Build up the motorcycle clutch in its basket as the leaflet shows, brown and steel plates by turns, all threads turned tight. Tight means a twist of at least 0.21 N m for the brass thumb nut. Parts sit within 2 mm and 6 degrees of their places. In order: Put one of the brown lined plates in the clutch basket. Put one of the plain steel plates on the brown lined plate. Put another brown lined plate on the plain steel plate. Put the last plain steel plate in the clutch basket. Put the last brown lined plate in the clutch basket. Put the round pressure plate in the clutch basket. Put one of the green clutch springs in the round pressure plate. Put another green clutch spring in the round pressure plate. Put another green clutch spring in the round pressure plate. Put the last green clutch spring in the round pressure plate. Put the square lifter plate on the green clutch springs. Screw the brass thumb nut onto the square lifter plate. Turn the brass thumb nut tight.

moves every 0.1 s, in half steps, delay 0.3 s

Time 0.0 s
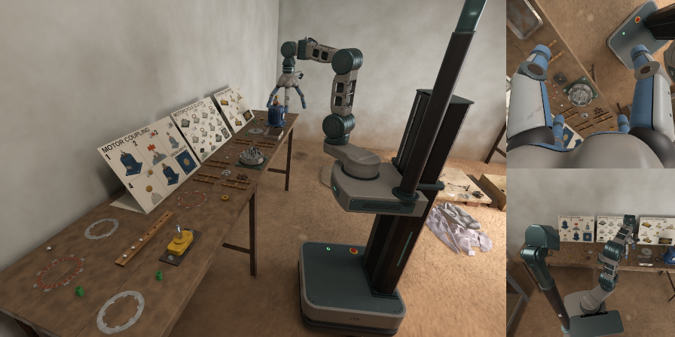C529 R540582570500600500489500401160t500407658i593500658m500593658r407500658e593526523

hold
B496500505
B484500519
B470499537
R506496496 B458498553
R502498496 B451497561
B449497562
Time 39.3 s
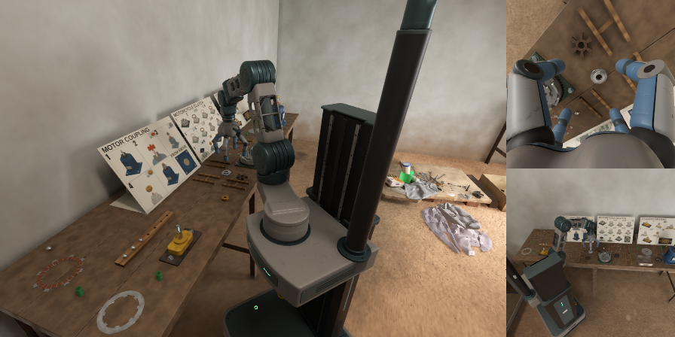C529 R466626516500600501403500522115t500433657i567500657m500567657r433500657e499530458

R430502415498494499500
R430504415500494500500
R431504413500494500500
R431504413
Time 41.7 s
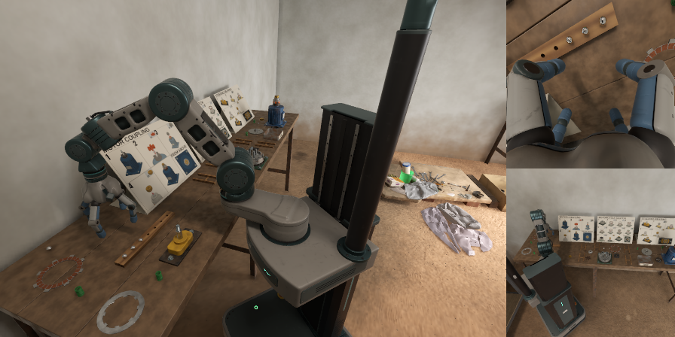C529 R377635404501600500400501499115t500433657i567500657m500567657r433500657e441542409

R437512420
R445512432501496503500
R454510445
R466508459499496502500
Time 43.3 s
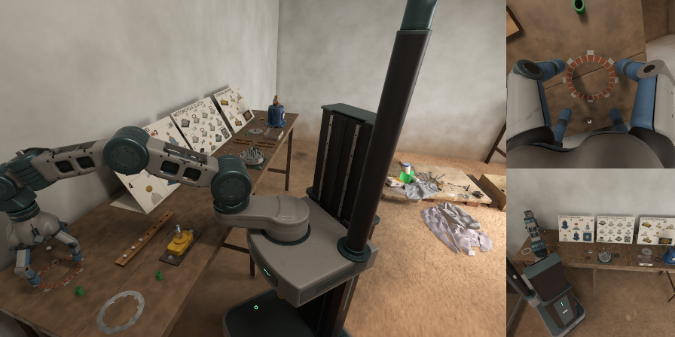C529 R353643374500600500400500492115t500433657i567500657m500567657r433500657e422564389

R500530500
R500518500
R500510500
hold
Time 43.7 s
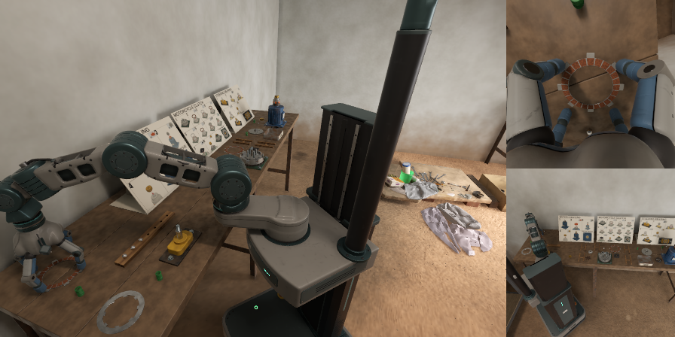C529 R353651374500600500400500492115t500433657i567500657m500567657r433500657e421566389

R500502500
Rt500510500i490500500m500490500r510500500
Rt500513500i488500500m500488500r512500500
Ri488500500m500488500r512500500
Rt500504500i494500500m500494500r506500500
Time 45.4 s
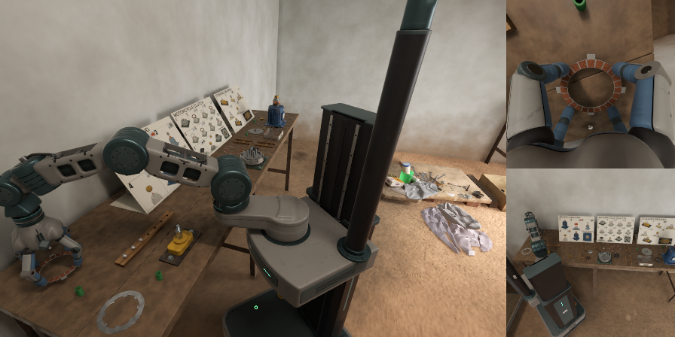C529 R354643376500600500400500492100t500441657i560500658m500560658r441500657e424559391

R570478585501506498500
R571484586499506497500
R572488589499506497500
R572490589501506498500
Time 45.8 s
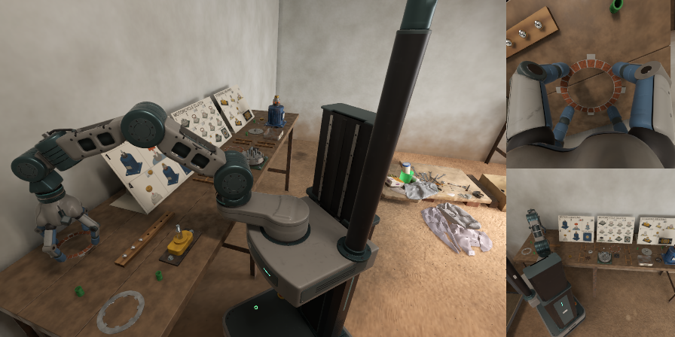C529 R365636389499600500400499496100t500441657i560500658m500560658r441500657e433549400

R571492586501506498500
R571494588501508498500
R571494588501506498500
R571492588501506498500
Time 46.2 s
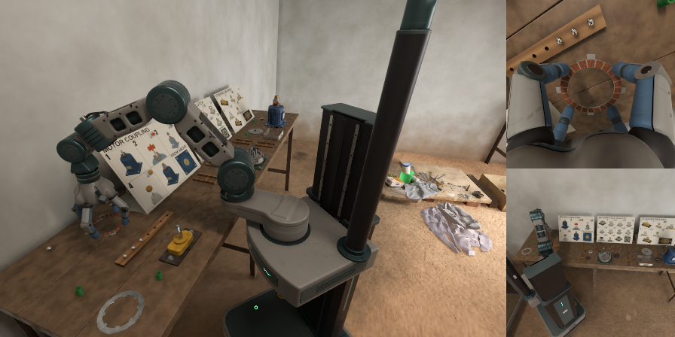C529 R382633409499600500400499501100t500441657i560500658m500560658r441500657e449536415

R571492586498506499500
R571494588498506499500e560486548
R571494588501506498500e557488545
R571494588501506498500
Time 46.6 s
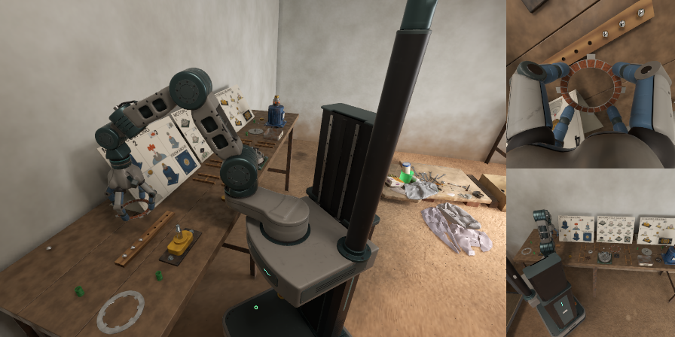C529 R396631428499600500400499506100t500441657i560500658m500560658r441500657e462531424

R571494586
R571494588501506498500
R571492588501506498500
R571494588501506498500
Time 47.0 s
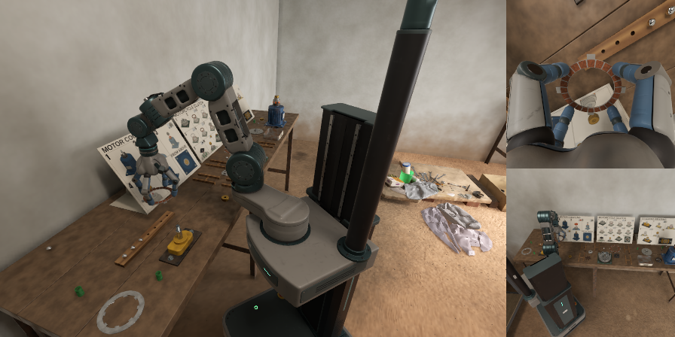C529 R411630447499600500400499510100t500441657i560500658m500560658r441500657e474529433

R571494588500506500500
R571494588500506500500
R571494588500506500500
R571494586501506498500
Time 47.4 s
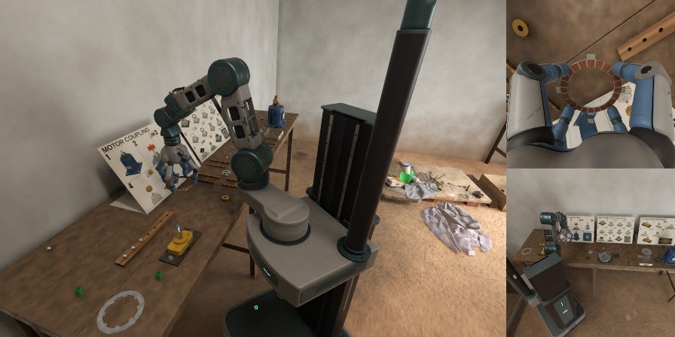C529 R427629466500600500401500513100t500441657i560500658m500560658r441500657e484528439

R571494586501506498500
R571494588
R571496588500506500500e533506539
R571496588502506501500e532508540
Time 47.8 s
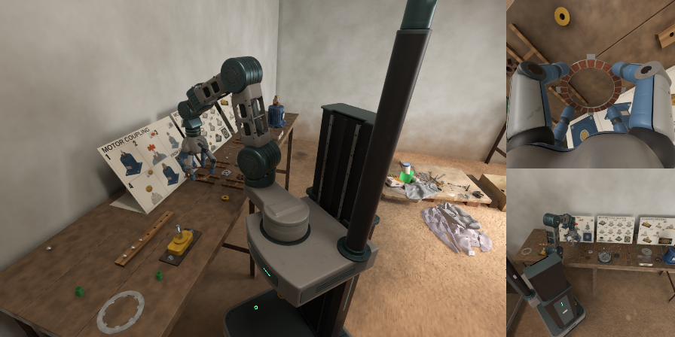C529 R442628484500600500402500518100t500441657i560500658m500560658r441500657e492528446

R571494586503506499500
R570494585501506498500
R569494587500506500500
R572494589500508500500
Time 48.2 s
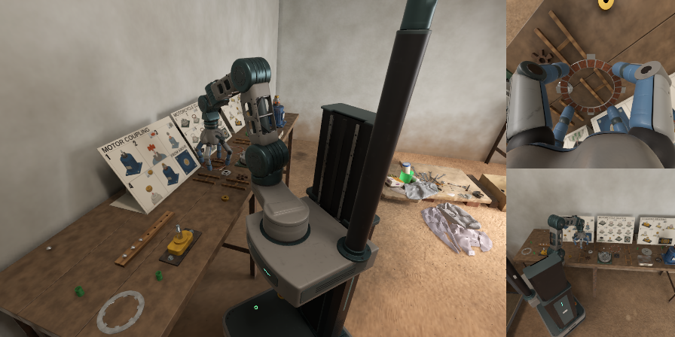C529 R457627503500600500402500521100t500441657i560500658m500560658r441500657e498529454

R572494589502508501500
R569494587503506499500
R569494587503506499500
R568496584500506500500
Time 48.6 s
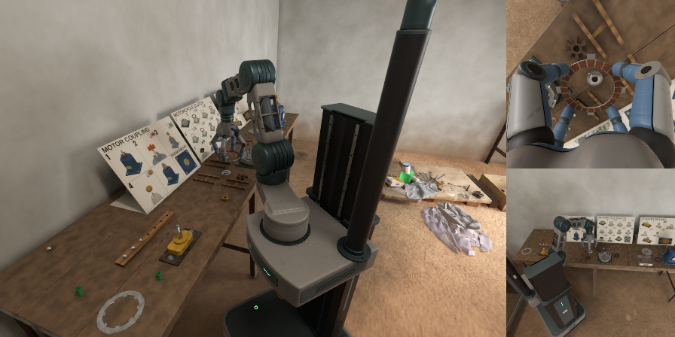C529 R472625522500600499403500526100t500441657i560500658m500560658r441500657e502533465

R565498577500506500500
R555498568
R542500553503504499500
R531506538
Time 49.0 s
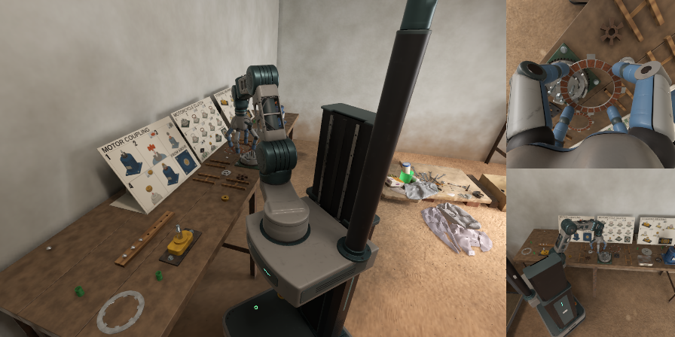C529 R486624540500600499405500530100t500441657i560500658m500560658r441500657e507539476

R517524521
R505542509
R499554502
R500552500e506512511
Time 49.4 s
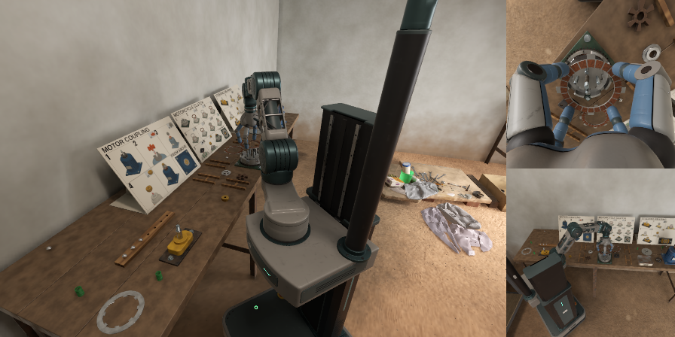C529 R495625551500600500405500532100t500441657i560500658m500560658r441500657e509543483

R501540498
R500524500
R498512499
hold
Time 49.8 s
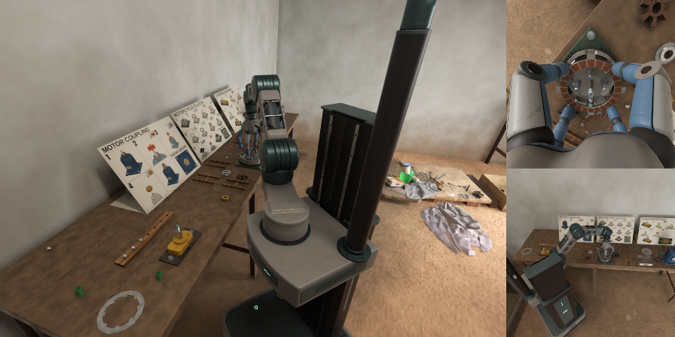C529 R495636551500600500405500532100t500441657i560500658m500560658r441500657e510546485

hold
hold
hold
R500502500
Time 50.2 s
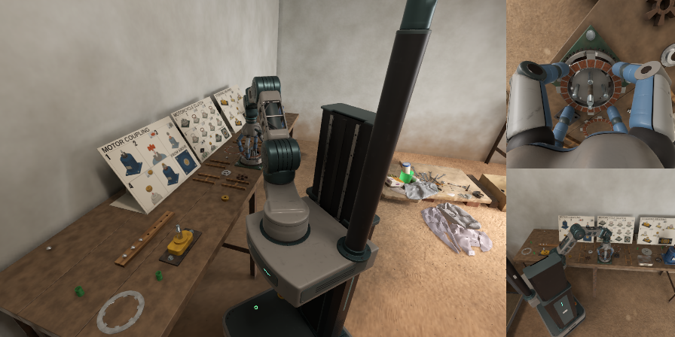C529 R495638551500600500405500532100t500441657i560500658m500560658r441500657e509547486

R500504500
R500506500
R500508500
R502508501
R500510500
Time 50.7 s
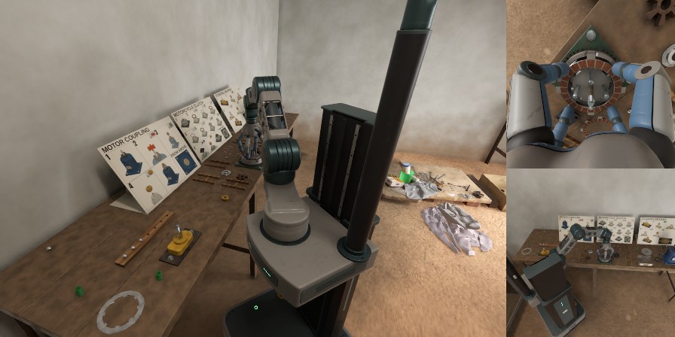C529 R495639551500600500405500532100t500441657i560500658m500560658r441500657e509547486

R500510500
R501512498
R501512498
R500510500500502500500
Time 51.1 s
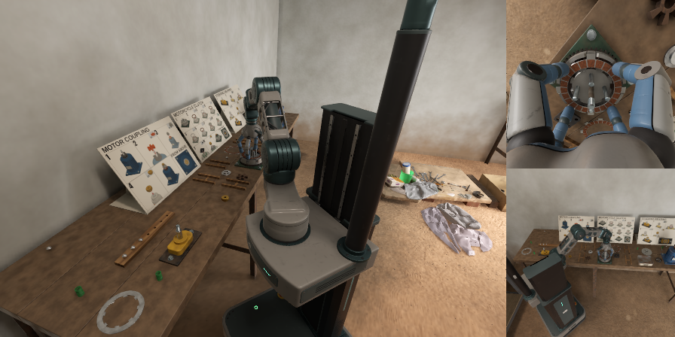C529 R495641551500600500405500532100t500441657i560500658m500560658r441500657e509548487

R500510500
R500510500
hold
hold
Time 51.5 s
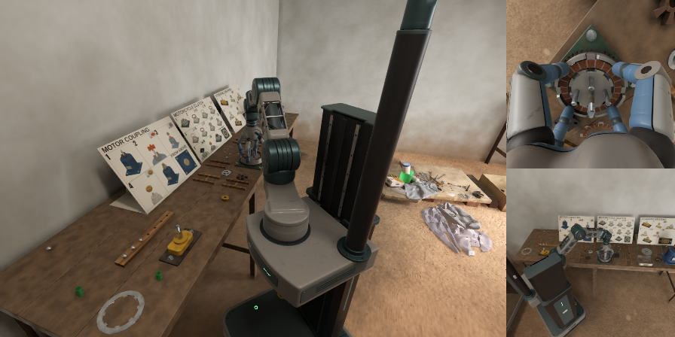C529 R495644551500600500405500533100t500441657i560500658m500560658r441500657e509548487

hold
R500500500500500500500
hold
hold
hold
R500500500
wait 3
Ri480500498
Rt500508500i486500499m500486499r513500499
Rt500501500i497500500m500497500r502500500
Rt500496500i503500500m500503500r496500500
Rt500495500i504500500m500504500r495500500
Rt500495500m500505500r494500500
Rt500496500i504500500m500505500r495500500
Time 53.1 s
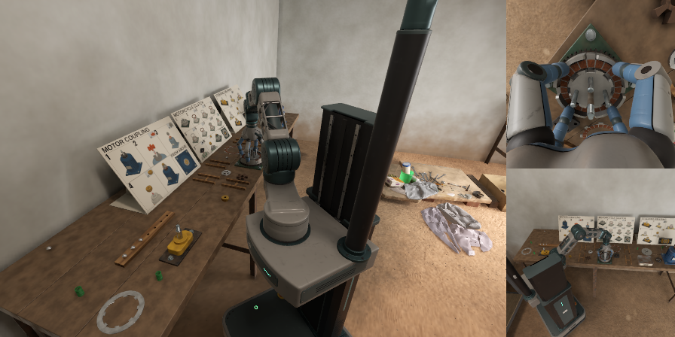C529 R495644551500600500405500532100t500440657i560500658m500560658r441500657e509548487

Rt500498500i503500500
R500498500t500497500i506500500m500506500r496500500
R500492500t500498500i506500500r498500500
R502480501t500499500i504500500m500503500
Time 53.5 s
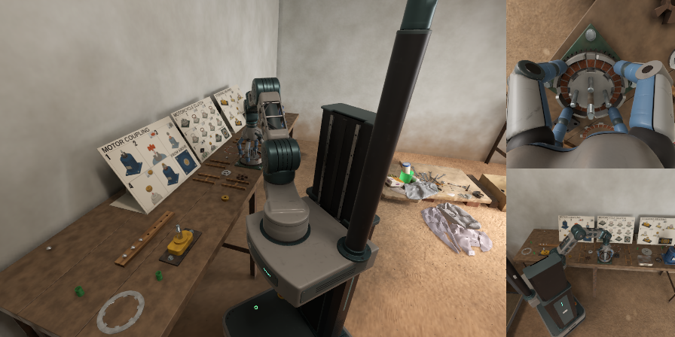C529 R495644551500600500405500532110t500435657i564500658m500564658r435500657e509548487

R502460501i500500499m500499500
R499446497t500505500i496500500m500495500r505500500
R492450492i495500500
R486462483500498500500t500505500i494500500m500495500r505500500
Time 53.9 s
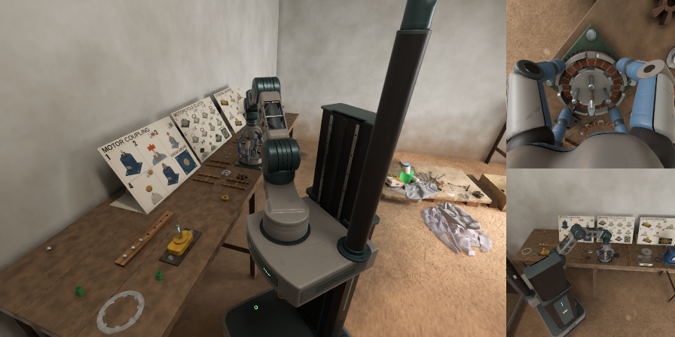C529 R495640551500600500405500533116t500433657i568500657m500568658r433500657e509547486

R472472464500494500500t500504500i495500500m500495500r504500500
R456476446500490500500t500501500i498500500m500499500r502500500
R442478429498490499500t500505500i493500500m500493500r508500500
R436478417498490499500t500501500i498500500m500499500r502500500
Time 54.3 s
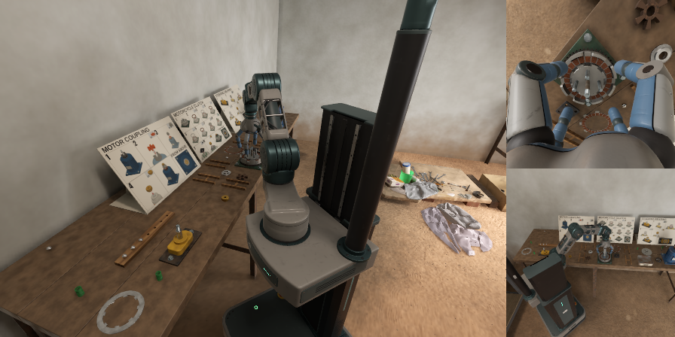C529 R492631547500600501405500531104t500439657i562500657m500563658r439500657e509542481

R434478412498488499500t500506500i491500500m500491500r509500500
R435478410497488501500t500498500i501500500m500501500r498500500
R435480410497490501500t500498500m500501500r497500500e491476441
R435480410500490500500e493478442
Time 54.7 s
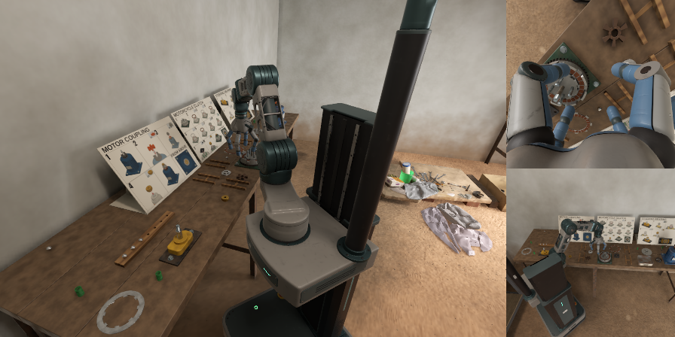C529 R479626531500600501403500523097t500443657i558500657m500558658r444500657e504534468

R437480409500490500500
R438482407497492501500
R441484406497494501500
R441484406498494499500
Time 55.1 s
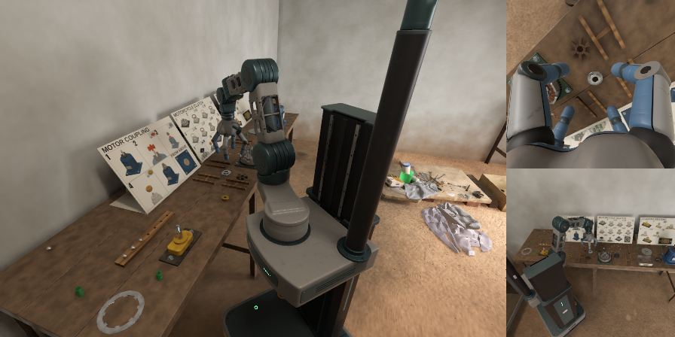C529 R466622511500600501401500516099t500441657i559500657m500559658r441500657e502529455

R442484404498494499500
R442486403498494499500
R447488402498494499500
R448488400498494499500
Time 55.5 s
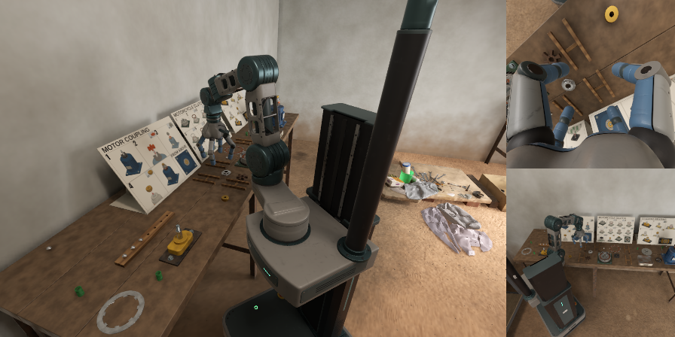C529 R453618491500600501401500511099t500441657i559500657m500559658r441500657e501526443

R449490401
R450492399499496502500e499500473
R453494398497496501500
R456496397498496499500
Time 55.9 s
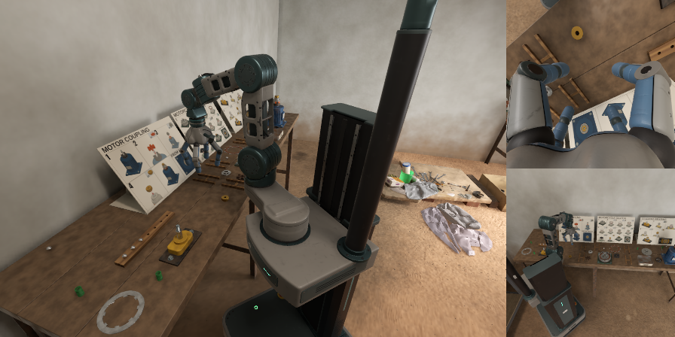C529 R442616470500600501400500508099t500441657i559500657m500559658r441500657e499526434

R456498396498496499500
R459500395499494502500
R463502396499494502500
R463506394498496499500
